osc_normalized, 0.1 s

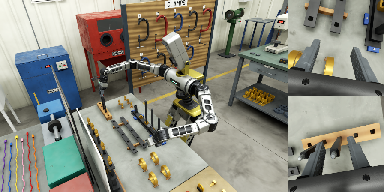R 592 -416 197, 34 0 -94, -2 -100 0, 40. L 512 255 145, -1 -62 -79, -100 2 0, 55. Base. Camera 955 956 1019, -43 -73 -53, -85 53 -4

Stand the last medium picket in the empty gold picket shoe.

[0.000, 0.000, 0.000, 0.000, 0.000, 0.000, 1.00, 0.000, 0.000, 0.000, 0.000, 0.000, 0.000, 0.00, 0.000, 0.000, 0.000]
